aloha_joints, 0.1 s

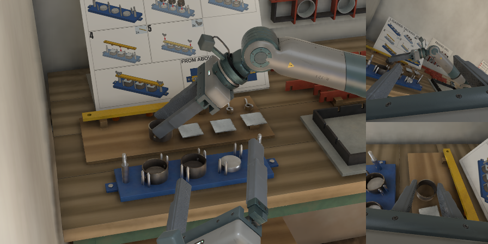R joints 50 14 -53 81 -132 56 -3, 768 70 52, 47 59 -66, 78 -62 1, 49. L joints -19 3 25 139 -88 60 -17, 436 194 190, 72 -67 14, -58 -50 64, 128. Torso joints 701. Base. Camera -111 658 740, 68 -49 -54, -60 -80 -1
[-0.328, 0.046, 0.444, 2.427, -1.529, 1.055, -0.294, 1.00, 0.877, 0.237, -0.918, 1.422, -2.295, 0.972, -0.061, 0.38, 0.701, 0.000, 0.000, 0.000]

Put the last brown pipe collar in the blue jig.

[-0.329, 0.045, 0.444, 2.428, -1.529, 1.055, -0.294, 1.00, 0.895, 0.316, -0.911, 1.562, -2.170, 1.047, -0.119, 0.32, 0.701, 0.000, 0.000, 0.000]
